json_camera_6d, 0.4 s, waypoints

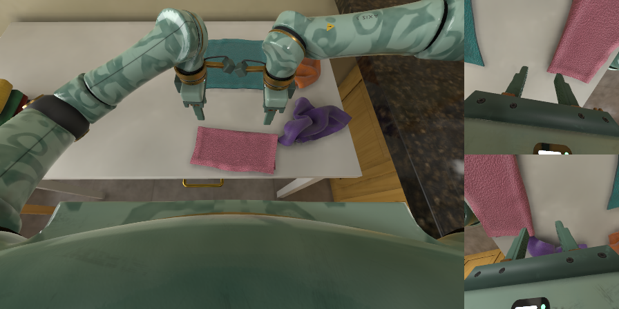R 102 -123 505, 0 38 92, 4 -92 38, 50. L -90 -137 511, 1 38 92, -3 92 -38, 50. Base. Head 0 69. Camera 1291, 0 -36 -93
{"right": {"position": [0.102, -0.123, 0.505], "rotation": [-0.999, -0.036, 0.020, 0.041, -0.923, 0.382], "gripper": 0.050}, "left": {"position": [-0.090, -0.137, 0.511], "rotation": [0.999, 0.027, -0.017, -0.032, 0.925, -0.380], "gripper": 0.050}, "base": [0.000, 0.000, 0.000], "head": [0.002, 1.200]}

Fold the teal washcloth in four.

{"right": {"position": [0.113, -0.258, 0.575], "rotation": [-1.000, -0.004, 0.007, 0.006, -0.930, 0.367], "gripper": 0.050}, "left": {"position": [-0.109, -0.262, 0.578], "rotation": [1.000, -0.006, -0.004, 0.004, 0.928, -0.374], "gripper": 0.050}, "base": [0.000, 0.000, 0.000], "head": [0.001, 1.200]}
